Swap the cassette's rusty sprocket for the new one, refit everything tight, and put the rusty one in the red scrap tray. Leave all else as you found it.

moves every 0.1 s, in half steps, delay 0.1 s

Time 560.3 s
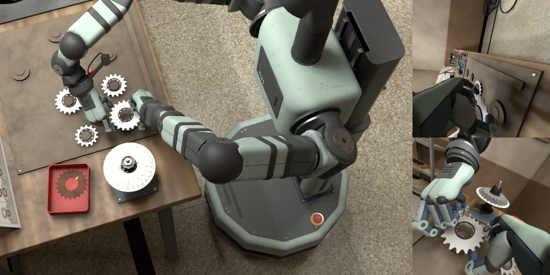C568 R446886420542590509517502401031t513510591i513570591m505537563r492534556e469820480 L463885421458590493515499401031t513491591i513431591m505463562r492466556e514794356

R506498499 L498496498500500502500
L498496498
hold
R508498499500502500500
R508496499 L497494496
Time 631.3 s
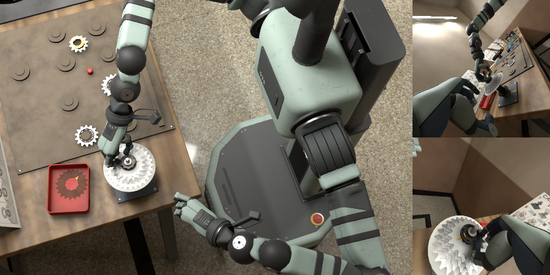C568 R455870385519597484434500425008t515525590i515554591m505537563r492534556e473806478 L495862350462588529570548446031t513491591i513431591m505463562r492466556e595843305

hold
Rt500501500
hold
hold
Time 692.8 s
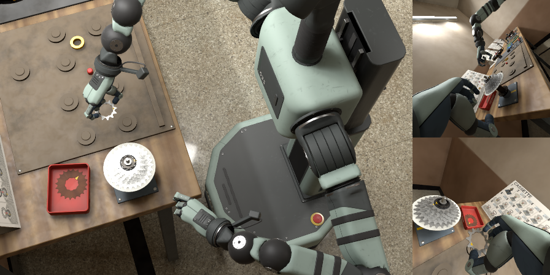C568 R448858408515598484425500434028t513513591i513568592m505538553r492536547e477802496 L495862350462588529570548446031t513491591i513431591m505463562r492466556e595843305

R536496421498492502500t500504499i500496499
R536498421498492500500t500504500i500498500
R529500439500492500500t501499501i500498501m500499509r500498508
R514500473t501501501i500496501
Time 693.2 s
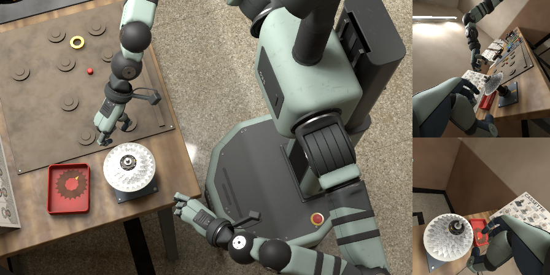C568 R454858392515598484429500430019t513518590i514562590m505538553r492536547e476800484 L495862350462588529570548446031t513491591i513431591m505463562r492466556e595843305

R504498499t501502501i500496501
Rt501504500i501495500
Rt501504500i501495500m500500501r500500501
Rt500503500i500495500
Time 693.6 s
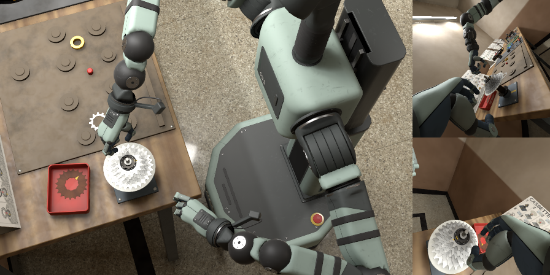C568 R456858389515598485430500428015t514520591i514557592m505537562r492534555e476800481 L495862350462588529570548446031t513491591i513431591m505463562r492466556e595843304

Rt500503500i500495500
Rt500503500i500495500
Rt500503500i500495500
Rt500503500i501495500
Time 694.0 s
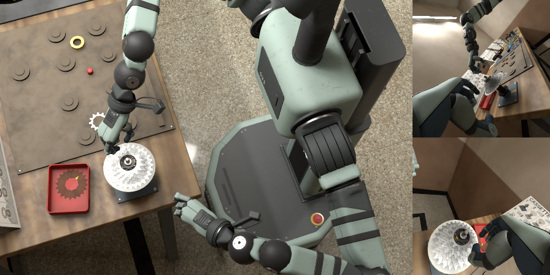C568 R456858388515598485430500428007t514524591i515551592m505536562r492534555e476800480 L495862350462588529570548447031t513491591i513431591m505463562r492466556e595843305

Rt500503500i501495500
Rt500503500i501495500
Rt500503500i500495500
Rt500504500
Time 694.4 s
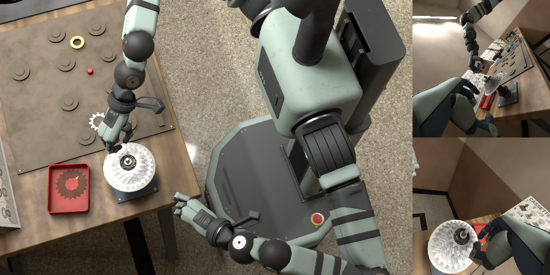C568 R456858389515598485430500428001t515527591i516545592m505536562r492534555e476800481 L495862350462588529570548446031t513491591i513431591m505463562r492466556e595843305

R501498504t500502500i499504500
R493498521t500498500i499509500
R481498546t500493500i499512500
R471496570t499490501i498512500
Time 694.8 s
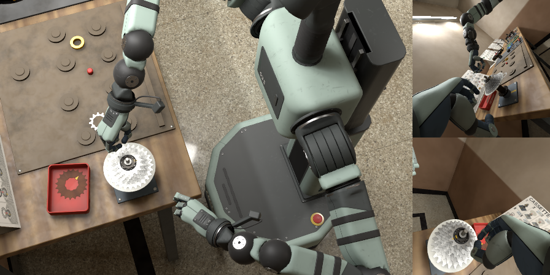C568 R455858391515598485430500428001t515529591i515549592m505536562r492534555e476800485 L495862350462588529570548447031t513491591i513431591m505463562r492466556e595843305

R463496585t499489500i498512500
R462506589t499488499i499512499
R461520587t499489500i499511499e509530567
R467542574505506503500t499488504i499511504
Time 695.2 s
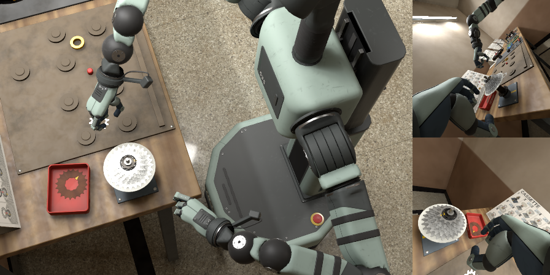C568 R447859409515598485430499428022t514515591i514564592m505536562r492534555e478804501 L495862351462588529570548446031t513491591i513431591m505463562r492466556e595843305

R475566561509512507500
R483580545509514509500i500505504
R487582532507514507500
R492568524507510507500
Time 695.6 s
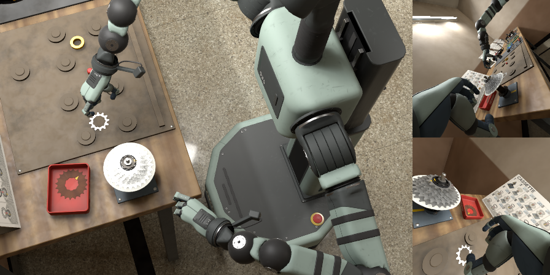C568 R441874421509599489424500434037t513506595i513573596m505536562r492534555e478810506 L495862350462588529570548446031t513491591i513431591m505463562r492466556e595843305

R493552519505508505500
R498530512
hold
hold
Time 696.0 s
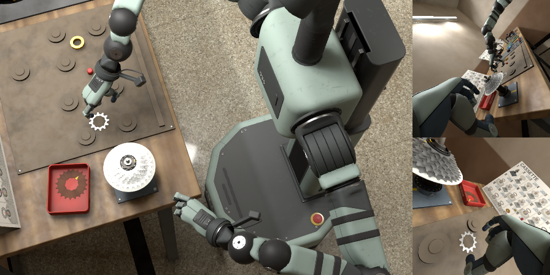C568 R440884425507599492421500438037t513505595i513574596m505536562r492534555e477813506 L495862350462588529570548446031t513491591i513431591m505463562r492466556e595843305

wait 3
R500498502
hold
R500498502
hold
hold
R498484514e503502508 L490486516492498489500
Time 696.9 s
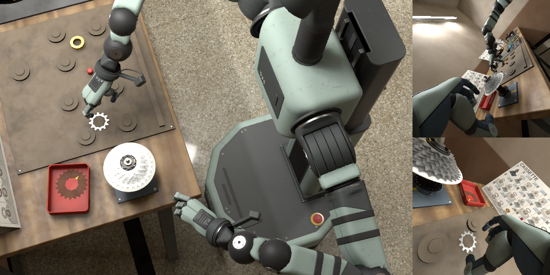C568 R439883425506599492421500438037t513505595i513574596m505536562r492534555e477813506 L495862350462588529570548446031t513491591i513431591m505463562r492466556e595843305

R492468528 L478474528484496478500e451328486
R490458536 L472470537479496473500e430314503
R491450542 L463468549476498467500e399330529
R491444544 L458466553474496466500e384352549
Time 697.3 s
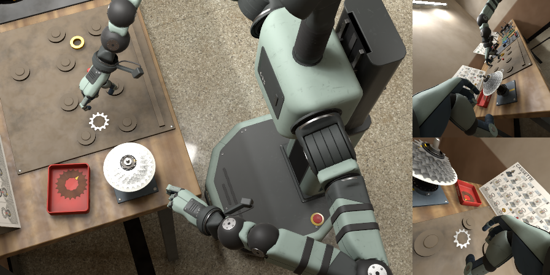C568 R438876430506599492421500438037t513505595i513574596m505536562r492534555e481811512 L491857356477596517578528444031t513491591i513431591m505463562r492466556e580806305

R491440542492500499500 L451468563476496467500t502503503i500496504e379380564
R494438537475500496500 L443472572482496475500
R498444535458498491500 L438482581488498486500
R501454530445496489500 L437492585495500495500t499501501
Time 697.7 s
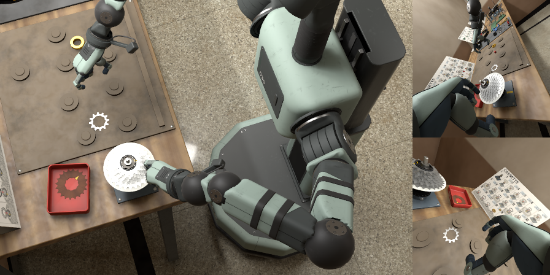C568 R436865438508598483421495438037t513505595i513574596m505536562r492534555e486811520 L481852367498600502583503444035t514493593i513428594m505463562r492466556e560787317

R502458524439494488500 L435500584
R503458518437494486500 L434502580
R505458515435496486500 L434502578
R507460515435496488500 L436502577
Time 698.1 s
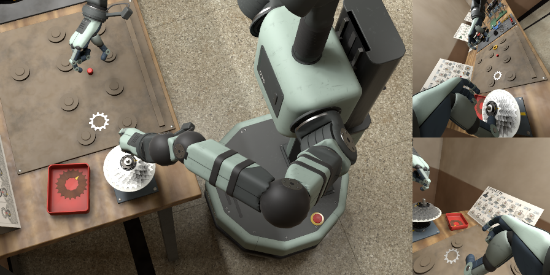C568 R436853442519576438422474443037t513505595i513574596m505536562r492534555e498824535 L464851388501600500583499444036t513494594i513427595m505463562r492466556e536781337

R507458515435496488500 L436502579
R507460515437496486500 L438506577e433522572
R508464511437496486500 L441524572
R508466509439496488500 L447550563
